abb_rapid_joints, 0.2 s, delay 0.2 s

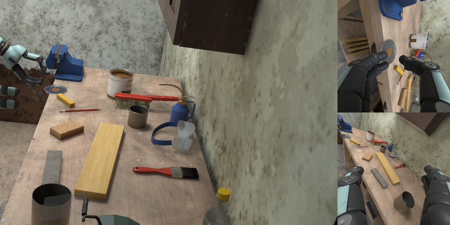R joints 8 1 1 138 74 51 -90, 510 -94 1184, 53 79 -31, 83 -39 41, 152, tips 0 -92 177, 15 90 178, -15 90 178. L joints 79 17 -12 137 84 70 -11, 283 647 939, 81 25 -53, 51 16 85, 27, tips 0 25 176, 15 -25 178, -15 -25 178. Torso joints 526. Camera 1064 -956 1672, -11 90 -43, 97 20 17
T_ROB_R: MoveAbsJ [7.9,0.9,1.0,138.1,73.8,51.4,-89.9], vmax, fine, tool0;
T_ROB_R: g_MoveTo 152.3;
T_ROB_R: Set_thumb [0.0,-91.7,176.7];
T_ROB_R: Set_index [15.2,90.1,178.2];
T_ROB_R: Set_middle [-15.2,90.1,178.2];
T_ROB_L: MoveAbsJ [79.2,16.8,-12.4,136.5,83.8,70.3,-10.5], vmax, fine, tool0;
T_ROB_L: g_MoveTo 27.4;
T_ROB_L: Set_thumb [0.0,25.2,176.0];
T_ROB_L: Set_index [15.2,-24.8,177.8];
T_ROB_L: Set_middle [-15.2,-24.8,177.8];
Set_torso [525.9];

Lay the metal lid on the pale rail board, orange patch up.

T_ROB_R: MoveAbsJ [7.9,0.9,1.0,138.2,73.8,51.4,-89.9], vmax, fine, tool0;
T_ROB_L: MoveAbsJ [83.1,23.6,-10.6,135.5,84.3,73.5,-17.7], vmax, fine, tool0;
T_ROB_L: g_MoveTo 23.0;
T_ROB_L: Set_thumb [0.0,25.0,176.5];
T_ROB_L: Set_index [15.2,-23.5,178.1];
T_ROB_L: Set_middle [-15.2,-23.5,178.1];
